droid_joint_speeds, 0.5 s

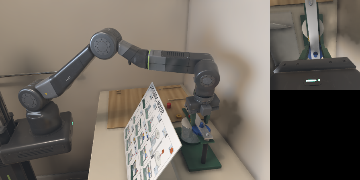R joints 25 64 30 12 86 -108, 708 -317 160, 10 19 -98, 99 -14 7, 42. Torso joints 531. Base. Camera 332 -893 632, 19 88 -44, 97 -23 -5

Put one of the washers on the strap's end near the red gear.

[-0.07, -0.17, 0.12, -0.02, 0.03, 0.16, 0.62, 0.000, 0.000, 0.000, 0.000]
